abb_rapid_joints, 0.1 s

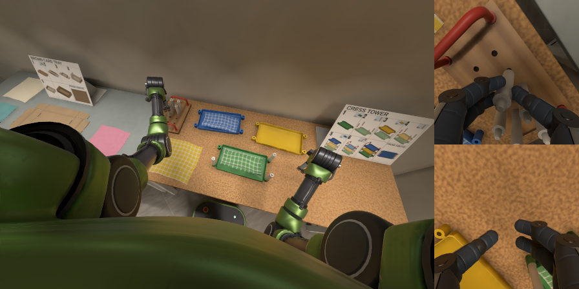R joints 20 -7 124 -9 -78 -167, 437 -370 123, 1 0 -100, -82 57 0, 20, tips 0 -19 145, 12 18 146, -12 18 146. L joints 23 34 67 -13 -68 -158, 656 489 109, -6 -5 -100, 72 69 -8, 8, tips 0 13 144, 12 -10 146, -12 -15 146. Torso joints 709. Base. Camera 96 15 845, 45 10 -89, 22 -97 0
T_ROB_R: MoveAbsJ [20.4,-6.8,123.8,-9.3,-77.8,-166.6], vmax, fine, tool0;
T_ROB_R: g_MoveTo 19.8;
T_ROB_R: Set_thumb [0.0,-18.9,145.3];
T_ROB_R: Set_index [11.5,18.2,146.5];
T_ROB_R: Set_middle [-11.5,17.8,146.3];
T_ROB_L: MoveAbsJ [23.3,33.6,67.4,-12.9,-67.6,-158.0], vmax, fine, tool0;
T_ROB_L: g_MoveTo 7.9;
T_ROB_L: Set_thumb [0.0,12.8,144.2];
T_ROB_L: Set_index [11.5,-9.6,146.0];
T_ROB_L: Set_middle [-11.5,-14.6,146.2];
Set_torso [709.3];
Set_base [0.0,0.0,0.0];

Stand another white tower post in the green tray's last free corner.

T_ROB_R: Set_thumb [0.0,-19.0,145.3];
T_ROB_R: Set_index [11.5,17.8,146.4];
T_ROB_R: Set_middle [-11.5,17.9,146.2];
T_ROB_L: MoveAbsJ [23.3,33.9,68.7,-12.8,-69.1,-158.4], vmax, fine, tool0;
T_ROB_L: g_MoveTo 0.0;
T_ROB_L: Set_thumb [0.0,-8.0,133.7];
T_ROB_L: Set_index [11.5,6.6,138.4];
T_ROB_L: Set_middle [-11.5,4.3,138.3];
Set_base [0.0,0.2,0.0];
